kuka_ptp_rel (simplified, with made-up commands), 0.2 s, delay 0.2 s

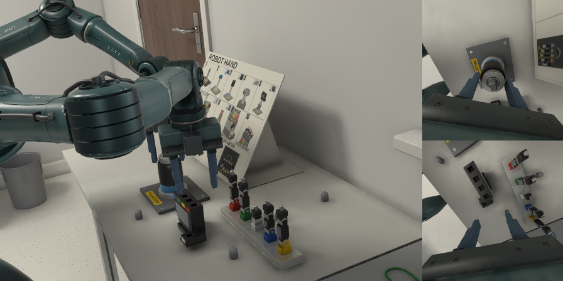R joints 111 73 -113 120 -87 84 -20, 380 -322 147, 1 0 -100, 91 -42 1, 56. L joints 109 -6 -123 76 -61 63 123, 455 -70 107, 0 0 -100, 80 -60 0, 55. Torso joints 317. Base. Camera -57 -1090 567, 50 79 -36, 82 -56 -10

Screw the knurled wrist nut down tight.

R: PTP_REL {A1 0.03, A2 0.04, A3 0.01, A4 0.06, A5 -0.01, A6 0.03, A7 0.03}
L: PTP_REL {A1 0.83, A2 -0.33, A3 -0.94, A4 0.49, A5 0.96, A6 -1.08, A7 7.68}
L: GRIP(32.0)
